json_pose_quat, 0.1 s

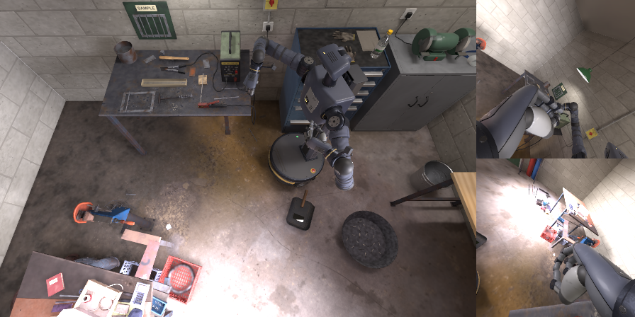R 459 -138 1153, 0 0 -100, 64 77 0, 0, tips 17 42 104, 21 53 106, 6 44 66, -10 42 58, -22 41 53. L 331 314 1421, -29 -96 0, -96 29 0, 0, tips 13 -43 119, 24 -56 127, 2 -52 126, -13 -51 122, -28 -53 110. Base. Camera 794 756 2280, -10 -40 -91, -96 28 -1
{"right": {"position": [0.459, -0.138, 1.153], "rotation": [0.000, 0.342, 0.940, 0.000], "gripper": 0.000, "thumb": [0.017, 0.042, 0.104], "index": [0.021, 0.053, 0.106], "middle": [0.006, 0.044, 0.066], "ring": [-0.010, 0.042, 0.058], "little": [-0.022, 0.041, 0.053]}, "left": {"position": [0.331, 0.314, 1.421], "rotation": [0.568, 0.422, -0.566, 0.423], "gripper": 0.000, "thumb": [0.013, -0.043, 0.119], "index": [0.024, -0.056, 0.127], "middle": [0.002, -0.052, 0.126], "ring": [-0.013, -0.051, 0.122], "little": [-0.028, -0.053, 0.110]}, "base": [0.000, 0.000, 0.000]}

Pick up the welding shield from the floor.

{"right": {"position": [0.459, -0.137, 1.153], "thumb": [0.017, 0.039, 0.106], "index": [0.020, 0.054, 0.108], "middle": [0.006, 0.044, 0.074], "ring": [-0.010, 0.040, 0.066], "little": [-0.021, 0.039, 0.060]}, "left": {"position": [0.330, 0.315, 1.421], "thumb": [0.015, -0.055, 0.114], "index": [0.022, -0.046, 0.124], "middle": [0.003, -0.048, 0.124], "little": [-0.028, -0.054, 0.110]}, "base": [-0.001, 0.000, 0.052]}
